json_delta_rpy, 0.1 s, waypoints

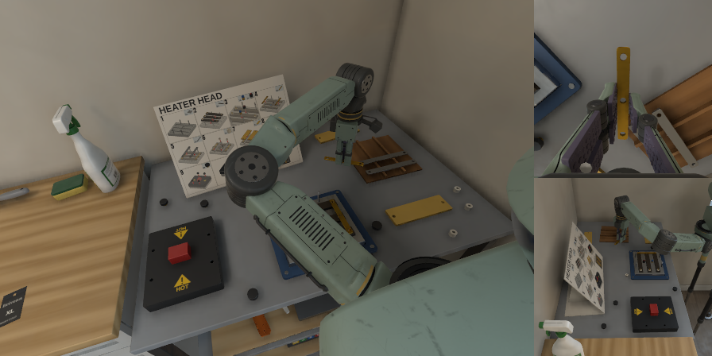R 701 -120 932, 1 -1 -100, 79 -61 2, 13. Base. Camera 160 205 1459, 71 -10 -69, -25 -96 -11

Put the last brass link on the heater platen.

{"arm": {"position": {"x": -32.1, "y": 45.2, "z": 6.0}, "rotation": {"roll": 0.2, "pitch": 1.0, "yaw": -10.0}, "grip": 0.07}, "base": {"forward": 0.2, "left": 0.2, "turn_left": 0.0}}
